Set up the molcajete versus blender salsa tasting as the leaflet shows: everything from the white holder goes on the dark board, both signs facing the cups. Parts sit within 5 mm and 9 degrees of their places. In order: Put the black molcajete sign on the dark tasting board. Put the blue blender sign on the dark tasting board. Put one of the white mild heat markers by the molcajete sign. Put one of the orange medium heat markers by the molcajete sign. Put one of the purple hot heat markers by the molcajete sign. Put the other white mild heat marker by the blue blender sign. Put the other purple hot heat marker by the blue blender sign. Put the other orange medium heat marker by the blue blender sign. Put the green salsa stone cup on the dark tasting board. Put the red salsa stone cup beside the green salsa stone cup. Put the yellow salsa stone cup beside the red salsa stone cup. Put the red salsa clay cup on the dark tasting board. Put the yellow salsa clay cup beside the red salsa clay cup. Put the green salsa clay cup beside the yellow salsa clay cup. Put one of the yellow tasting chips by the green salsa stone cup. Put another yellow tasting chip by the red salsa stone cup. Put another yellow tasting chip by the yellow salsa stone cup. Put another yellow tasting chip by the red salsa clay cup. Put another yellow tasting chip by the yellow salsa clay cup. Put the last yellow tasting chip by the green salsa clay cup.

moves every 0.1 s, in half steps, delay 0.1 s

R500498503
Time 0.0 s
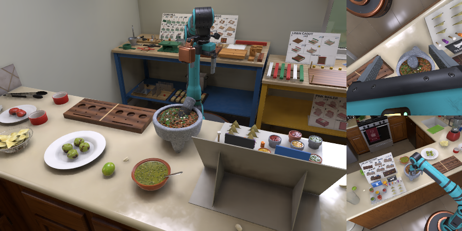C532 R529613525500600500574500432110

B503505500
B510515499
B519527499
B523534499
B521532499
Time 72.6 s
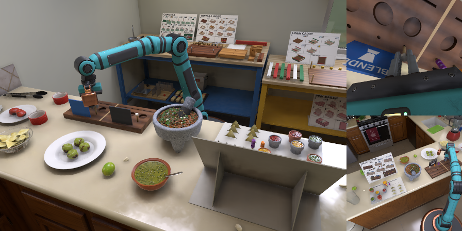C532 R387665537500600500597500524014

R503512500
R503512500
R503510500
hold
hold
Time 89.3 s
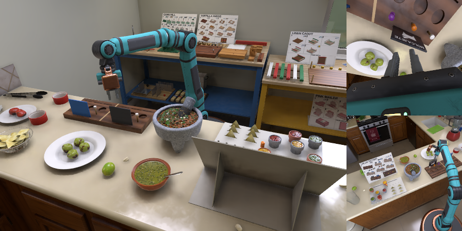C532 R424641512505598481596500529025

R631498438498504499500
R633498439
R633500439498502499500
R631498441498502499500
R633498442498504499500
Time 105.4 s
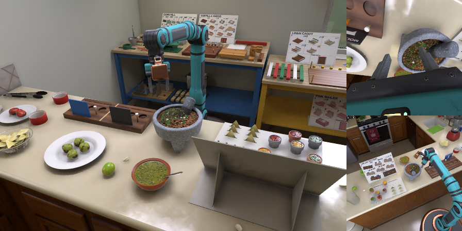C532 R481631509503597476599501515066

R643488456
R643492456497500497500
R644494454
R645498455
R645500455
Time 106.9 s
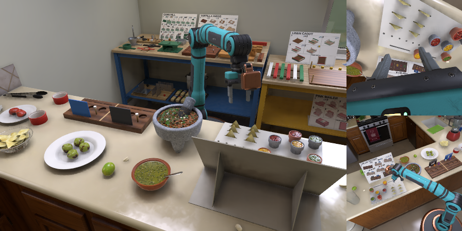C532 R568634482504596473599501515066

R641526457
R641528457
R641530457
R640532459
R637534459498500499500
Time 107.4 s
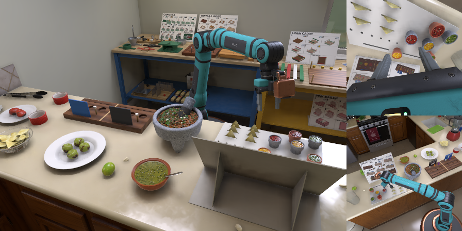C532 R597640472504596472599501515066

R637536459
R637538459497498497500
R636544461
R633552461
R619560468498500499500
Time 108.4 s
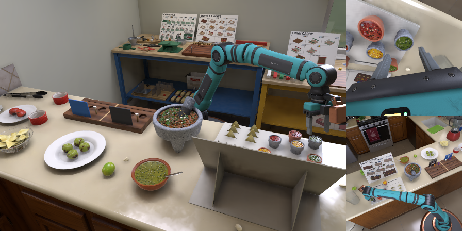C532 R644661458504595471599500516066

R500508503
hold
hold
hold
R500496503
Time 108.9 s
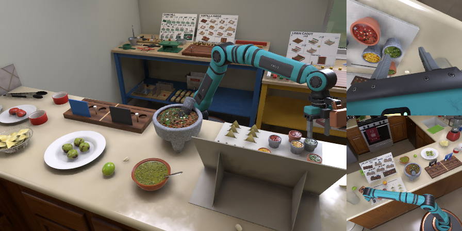C532 R645664457505595470599500516066

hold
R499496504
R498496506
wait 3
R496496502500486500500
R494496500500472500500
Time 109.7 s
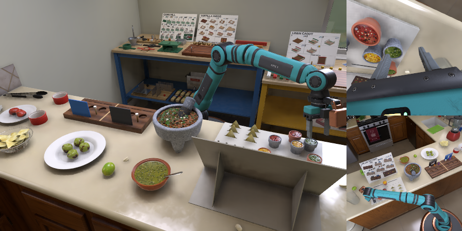C532 R645664458505595470599500516066

R491496498500462500500
R491496498498458499500
R491498498498456499500
R490498499500456500500
R490498499500456500500
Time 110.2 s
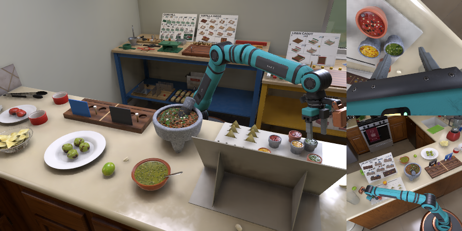C532 R643664457513595472591500542066

R491498498500456500500
R491496498500456500500
R490496499500458500500
R490496499500458500500
R488498498498458499500
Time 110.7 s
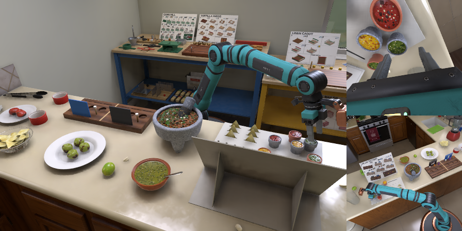C532 R641664456520595478574500568066

R490496499500456500500
R490496499500458500500
R493496502500470500500
hold
hold
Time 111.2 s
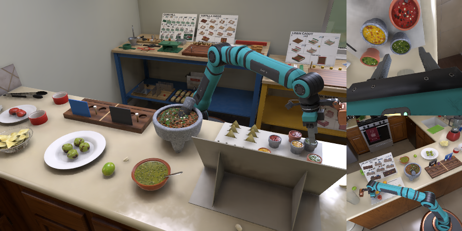C532 R639664455526595484553500585066

hold
hold
R496506499
R493516496
R493530496
R496540499
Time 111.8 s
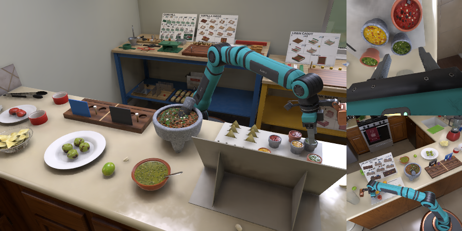C532 R639665455526595484552500586066

R499542502
R500536503
R500522503
hold
hold
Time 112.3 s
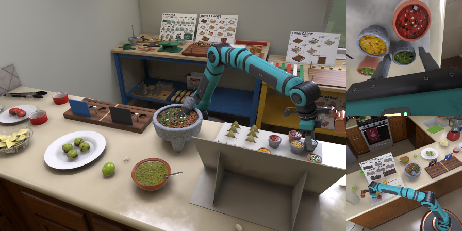C532 R638673455526595484552500586066

hold
R500496503500500500460
R500496503500500500460
R499496502500500500460
R499496502500500500490
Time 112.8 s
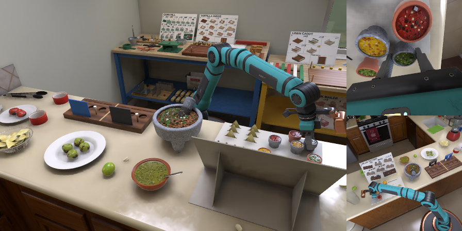C532 R638674455526595484552500586051

R499494502500500500490
R500484503500500500490
R499468504
R495440506
R484414510
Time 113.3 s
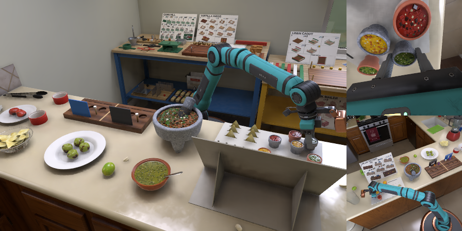C532 R638671455526595485552500586051

R458400519500502500500
R430398530498504499500
R404410539498506499500
R387426546500506500500
R379440550500508500500
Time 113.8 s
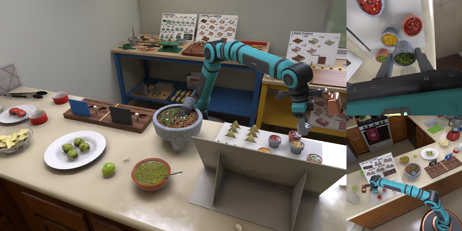C532 R626653459526595483554500584051

R372448552502508501500
R371454553500508500500
R371456553499508502500
R370458555499508502500
R370460555500510503500
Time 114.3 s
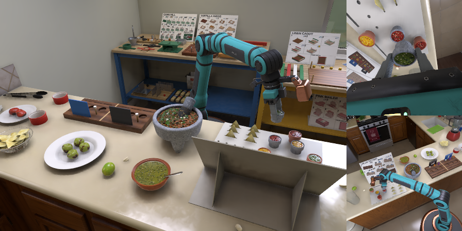C532 R600644469526595482558500581051

R368462553502510501500
R368462553502510501500
R368462553500510500500
R370462555500510500500
R370462555499510502500
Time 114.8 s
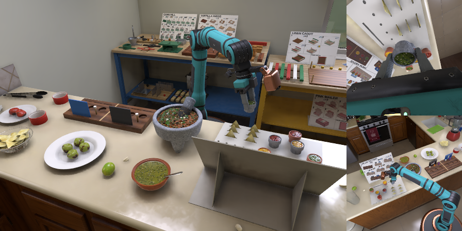C532 R573636479524595481563499577051

R368462553500510503500
R368462553500510503500
R368462553502510501500
R368464553500510500500
R368464553500510500500
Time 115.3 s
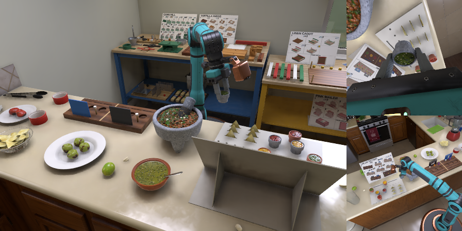C532 R547629490523595479569500573051

R368468553500510503500
R367470555500510503500
R365476554500510503500
R364484555502510501500
R364496555500510500500
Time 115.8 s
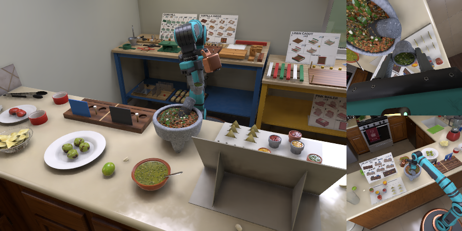C532 R520624500521595477574500568051

R365508554500510500500
R368524553500508503500
R369536552500508503500
R374550550500508503500
R378560548502508501500
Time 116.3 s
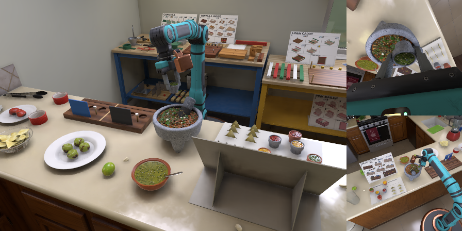C532 R493628511520595476578500563051

R382570547502508501500
R385576546502508501500
R389582545499508502500
R393586546499508502500
R398594542
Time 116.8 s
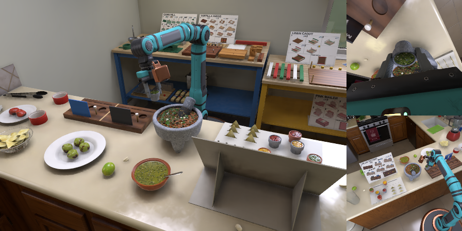C532 R469643520519595475581500559051

R405598538502506501500
R424598530
R445592522
R468576513
R486556507
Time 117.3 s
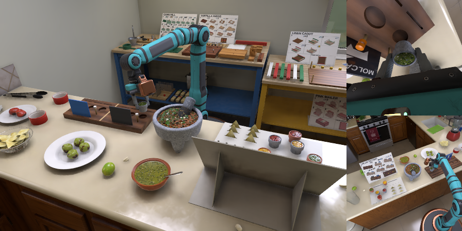C532 R453662526518595475583500556051

R495530503
R500514503
hold
hold
hold
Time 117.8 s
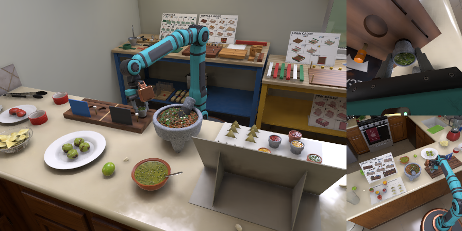C532 R451668526517595475583500556051

hold
hold
hold
R503498500
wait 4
R500500503
R499502504
R499506504
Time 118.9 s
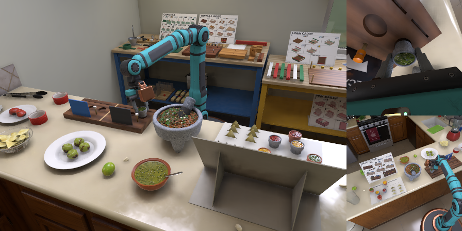C532 R452669526517595475583500556051

R500508503
R502512501
R502512501
R502512501
R502510501
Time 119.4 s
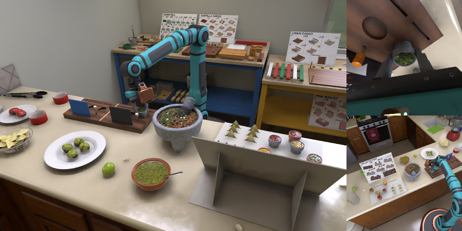C532 R451671526517595475583500556051

R502506501
hold
hold
hold
R500498503500500500515
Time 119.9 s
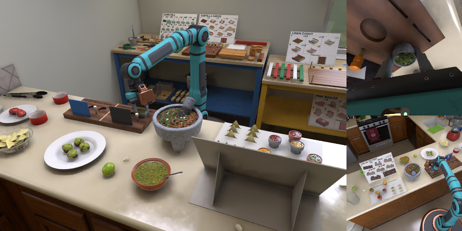C532 R451673526517595475583500556051

hold
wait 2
R502496501
R502484501
R503468500
R507438498
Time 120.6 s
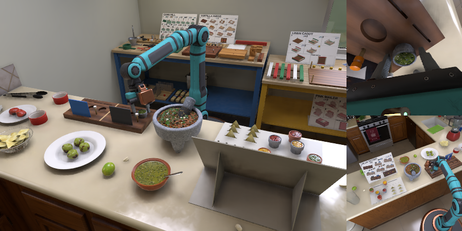C532 R451672527517595475583500556066

R518414494
R543398484
R570394473
R593400461
R607408457
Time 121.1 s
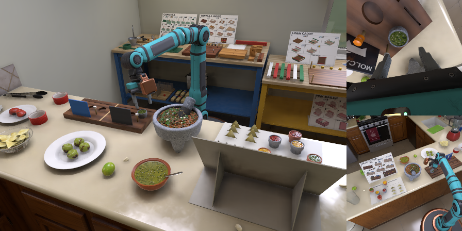C532 R457656524517595475583500556066

R615416454
R620422452
R622426452
R625432449
R628440448
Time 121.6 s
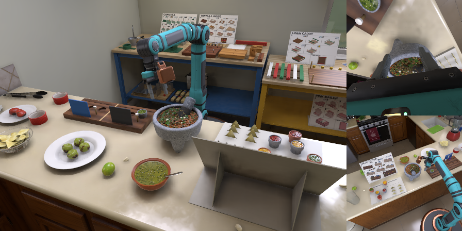C532 R479639514517595475583500556066

R630448445498500499500
R633462445
R636474445
R637488443
R639500445
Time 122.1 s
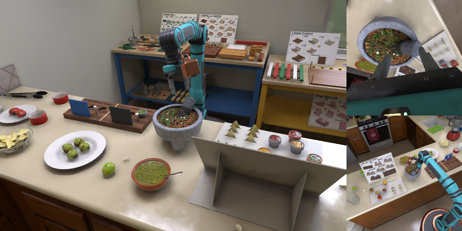C532 R506630503516595475583500556066

R637512443
R637520443
R636528445
R636532445
R636536445
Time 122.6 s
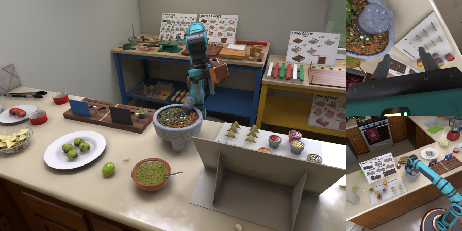C532 R533632491516595475583500556066

R635536446
R633536445
R633536445
R633538445
R633540445
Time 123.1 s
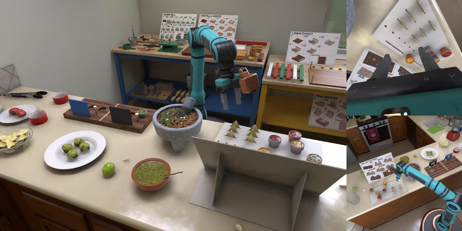C532 R561639480517595475583500556066

R632544447
R631548448
R628556448
R621562450
R603570459
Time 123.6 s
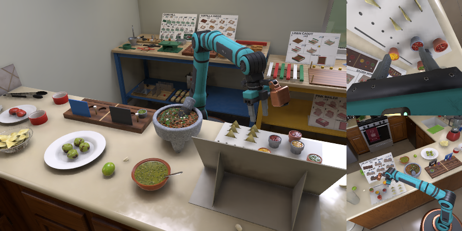C532 R587649468517595475583500556066

R578572469
R550564482
R525550492
R511532499
hold
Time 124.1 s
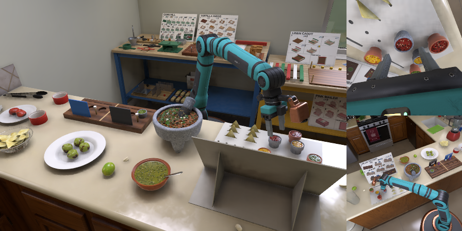C532 R603663462517595475583500556066

R500502503
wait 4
R499496504
hold
hold
R497510503
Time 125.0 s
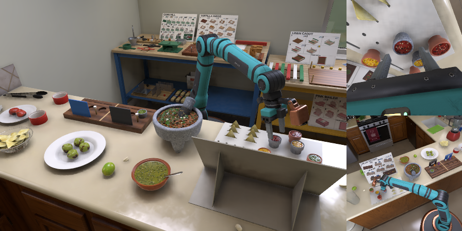C532 R603665462517595475583500556066

R499524502
R499536502
R500542503
R500536503
R500528503
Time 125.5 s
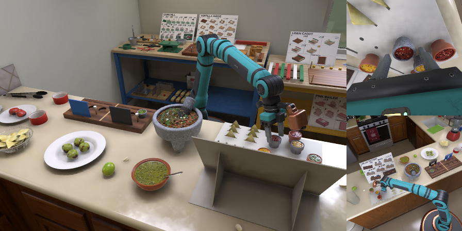C532 R603671462517595475583500556066

R500514503
hold
hold
hold
R500498503500500500460
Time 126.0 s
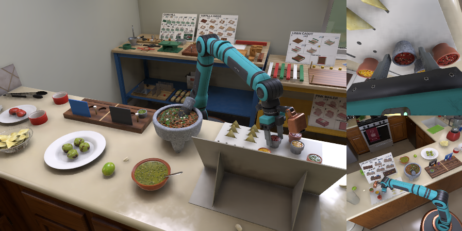C532 R603674462517595475583500556066

R500498503500500500460
R500498503500500500460
R500498503500500500490
R500490503500500500490
R500478503500500500490
R495454503
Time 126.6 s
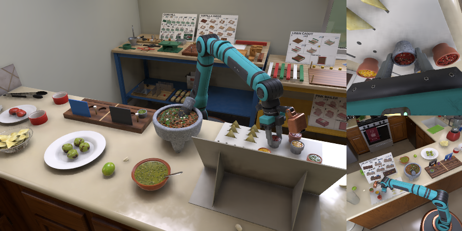C532 R603673462517595475583500556051

R485426503
R461408503
R429404503
R401410505
R379422507
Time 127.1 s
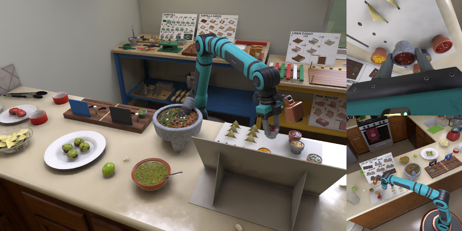C532 R596659462517595475583500556051

R370432511
R365440514
R362448517
R361452521
R360456526
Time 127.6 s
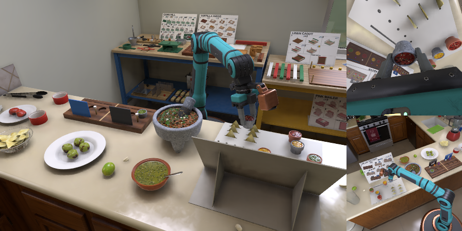C532 R569646464518595475583499556051

R359458527
R359462530
R360464536
R361468540
R362470543
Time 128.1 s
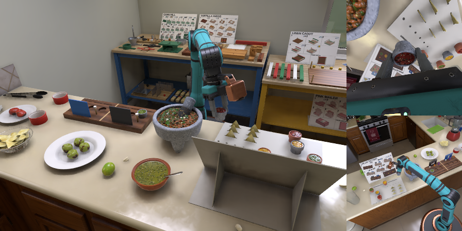C532 R540639469518595475583499556051

R362472548
R362474551
R364478555
R364484558
R365488564
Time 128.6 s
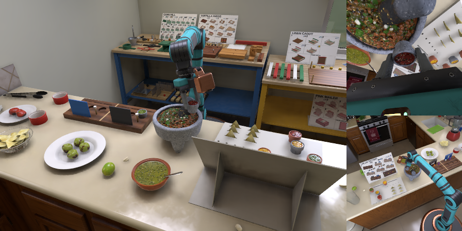C532 R512634478518595475583499556051

R366494568
R368500572
R371504574
R373510578
R376514581
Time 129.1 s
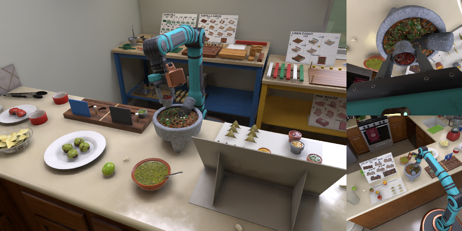C532 R485634492518595475583499556051

R381522585
R382530586
R387536587
R391544588
R395550589
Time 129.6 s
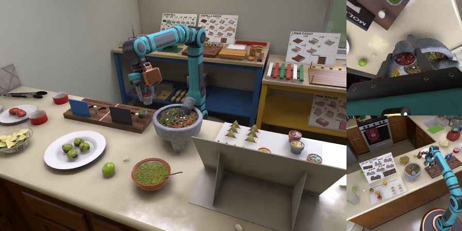C532 R461640509518595474583499556051

R400558591
R404568589
R411578587
R424586577
R443590561
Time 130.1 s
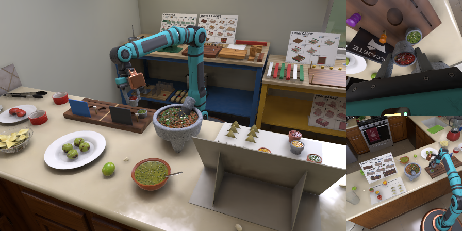C532 R441653526518595474583500556051

R462582541
R481566523
R492544509
R500524503
R502508501
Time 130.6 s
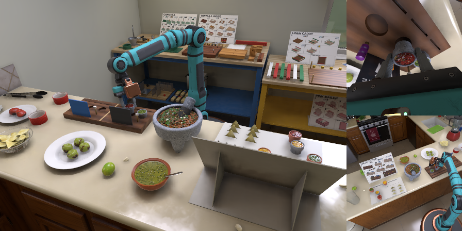C532 R434667533517595475583500556051

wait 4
R503498500
hold
hold
hold
R502498501
R502502501
R502506501
R502508501
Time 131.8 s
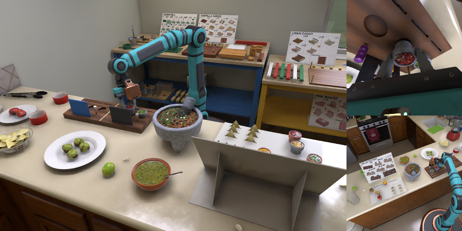C532 R435668533517595475583500556051

R503510503
R503510503
R502510501
R502510501
R502512501
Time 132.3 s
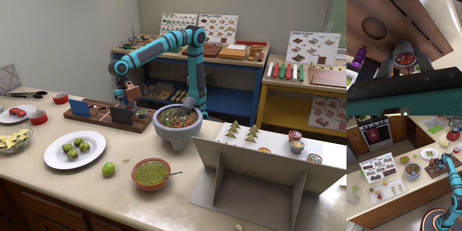C532 R435671533517595475583500556051

hold
hold
hold
hold
R502498501500500500515
hold
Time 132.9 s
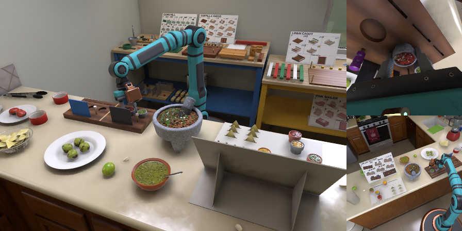C532 R435673533517595475583500556051

hold
hold
R502490501
R502478501
R504454501
R510426498
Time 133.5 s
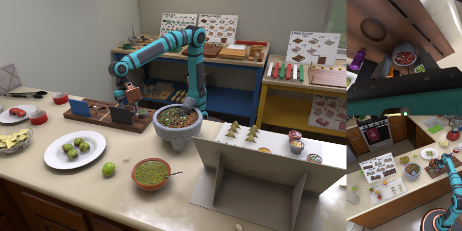C532 R435672533517595475583500556066

R530406489
R560398475
R589404463
R608412456
R618422451
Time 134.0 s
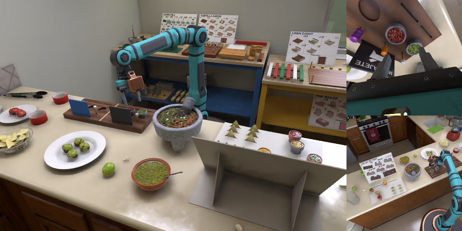C532 R442655530517595475583500556066

R623430447
R625434446
R628438446
R629442447
R630446445
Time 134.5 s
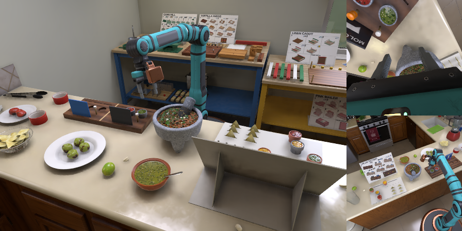C532 R467640519517595475583500556066

R633450445
R634458444
R636466442
R636476442
R639484442
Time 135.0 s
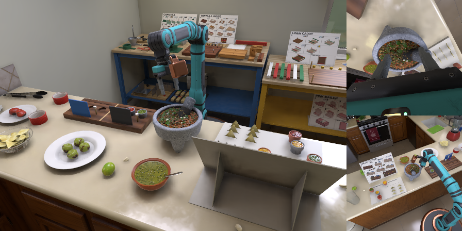C532 R494631507517596475583500556066

R639494442
R639502442498500499500
R639510442
R639514442
R639520442
